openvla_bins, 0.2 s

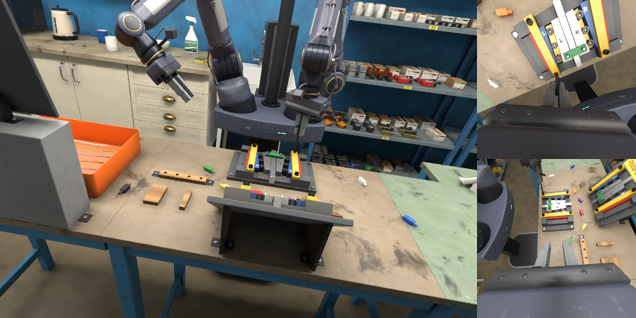R -147 -184 788, 63 71 33, -13 51 -85, 24. L 195 -89 863, -8 83 56, -78 -40 48, 6. Base. Camera 487, 10 -85 -52

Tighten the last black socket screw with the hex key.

128 128 128 128 128 128 55 128 130 128 128 128 128 1 128 128 128
